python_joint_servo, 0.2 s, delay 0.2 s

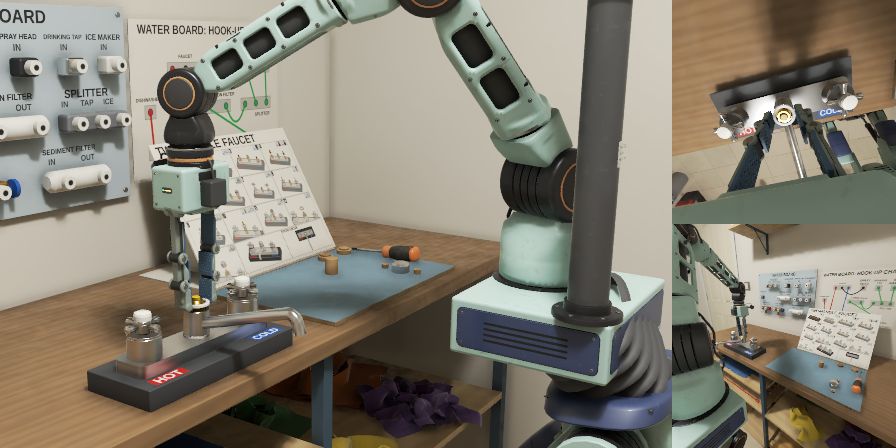R joints -69 34 -38 95 24 59 22, 416 336 114, 0 -1 -100, 2 -100 1, 37. Torso joints 271. Base. Camera -403 1182 467, 55 -81 -21, -82 -57 1
arm.servo_j([-1.196, 0.599, -0.662, 1.658, 0.412, 1.036, 0.387])
arm.gripper.move(0.037)
torso.move(0.271)
base.move(0.000, 0.000, 0.000)

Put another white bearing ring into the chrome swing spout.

arm.servo_j([-1.191, 0.611, -0.655, 1.665, 0.420, 1.020, 0.382])
arm.gripper.move(0.035)
